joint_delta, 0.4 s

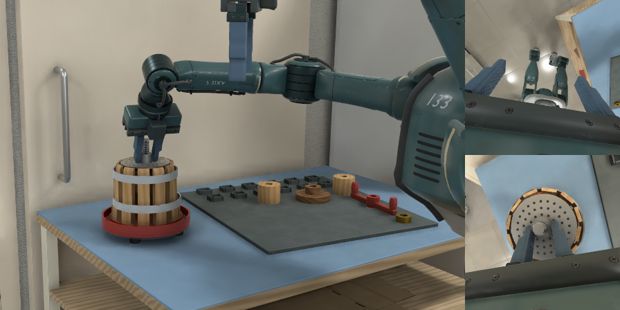R joints 94 37 -91 62 -116 91 84, 634 -383 172, 22 -41 -88, -88 -48 0, 27. L joints 151 25 -119 86 -38 98 -130, 397 125 415, 0 0 -100, 0 -100 0, 110. Torso joints 396. Base. Camera 326 1071 508, 8 -97 -22, -100 -9 2

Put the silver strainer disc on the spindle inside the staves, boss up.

R494499499500497492502473 L499500500500500500500500 B500500500
